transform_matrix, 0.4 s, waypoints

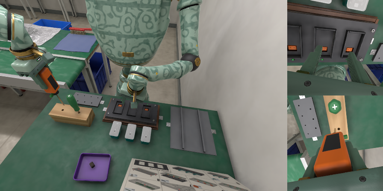R 367 -300 254, 0 0 -100, 100 -6 0, 42. L 345 20 104, -9 -21 -97, -19 -96 22, 51. Base. Camera 736 70 636, -64 3 -76, -2 100 5
right matrix: 0.064 0.998 0.003 0.367 0.998 -0.064 -0.005 -0.300 -0.004 0.003 -1.000 0.254; gripper: 0.042
left matrix: 0.978 -0.188 -0.091 0.345 -0.203 -0.957 -0.208 0.020 -0.049 0.222 -0.974 0.104; gripper: 0.051
base: 0.000 0.000 0.000

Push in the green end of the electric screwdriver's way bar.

right matrix: -0.203 0.979 0.006 0.329 0.979 0.203 -0.005 -0.257 -0.006 0.005 -1.000 0.253; gripper: 0.032
left matrix: 0.949 -0.239 -0.207 0.349 -0.308 -0.843 -0.440 0.007 -0.070 0.482 -0.874 0.125; gripper: 0.037
